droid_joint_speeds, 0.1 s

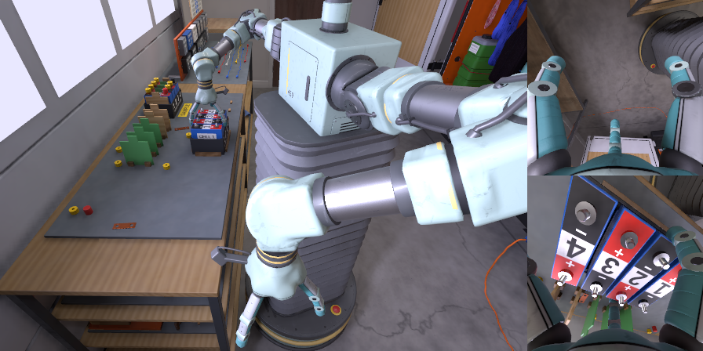R joints 97 96 -123 120 -128 79 116, 279 -493 122, 2 -1 -100, 35 94 0, 142, tips 0 -112 126, 76 35 143, -65 35 147. L joints -24 114 2 126 -103 68 -69, 334 417 235, 0 0 -100, 0 -100 0, 142, tips 0 82 147, 71 -41 147, -71 -41 147. Torso joints 463. Base. Camera 438 640 729, -27 -72 -64, -94 34 1

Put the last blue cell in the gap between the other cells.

[0.00, -0.01, 0.00, -0.01, 0.01, 0.00, 0.00, 0.00, 0.000, 0.000, 0.000, 0.060, 0.040, -0.040, -0.090, 0.050, -0.060, -0.02, 0.01, 0.01, 0.00, 0.00, 0.00, 0.00, 0.00, 0.000, 0.000, 0.000, 0.000, 0.000, 0.000, 0.000, 0.000, 0.000, 0.000, 0.000, 0.000, 0.00]
